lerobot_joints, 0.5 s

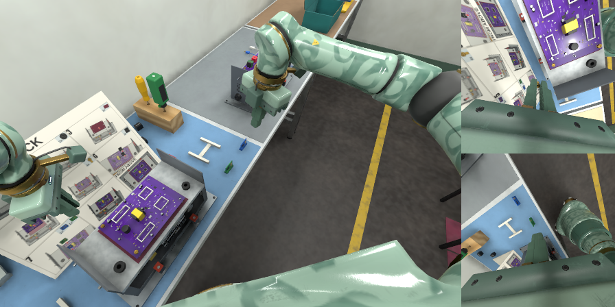R joints 75 39 -71 98 -139 113 81, 483 -179 245, 2 10 -99, -89 -45 -6, 0. L joints 47 58 -51 123 112 -123 16, 369 274 204, 0 -1 -100, -99 -14 0, 8. Torso joints 416. Base. Camera 113 -18 644, 58 -14 -80, -24 -97 0
{"right_j1.pos": 74.5, "right_j2.pos": 39.3, "right_j3.pos": -71.4, "right_j4.pos": 97.7, "right_j5.pos": -138.6, "right_j6.pos": 112.9, "right_j7.pos": 80.9, "right_grip.pos": 0, "left_j1.pos": 47.0, "left_j2.pos": 58.0, "left_j3.pos": -51.3, "left_j4.pos": 123.4, "left_j5.pos": 111.9, "left_j6.pos": -123.3, "left_j7.pos": 16.4, "left_grip.pos": 7, "t1.pos": 416.3, "forward.pos": 0.0, "left.pos": 0.0, "turn_left.pos": 0.0}

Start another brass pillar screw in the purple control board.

{"right_j1.pos": 74.5, "right_j2.pos": 39.3, "right_j3.pos": -71.4, "right_j4.pos": 97.6, "right_j5.pos": -138.5, "right_j6.pos": 112.8, "right_j7.pos": 80.9, "right_grip.pos": 0, "left_j1.pos": 53.2, "left_j2.pos": 34.8, "left_j3.pos": -57.2, "left_j4.pos": 108.0, "left_j5.pos": 108.2, "left_j6.pos": -131.7, "left_j7.pos": 4.9, "left_grip.pos": 0, "t1.pos": 416.6, "forward.pos": 0.0, "left.pos": 0.0, "turn_left.pos": 0.0}
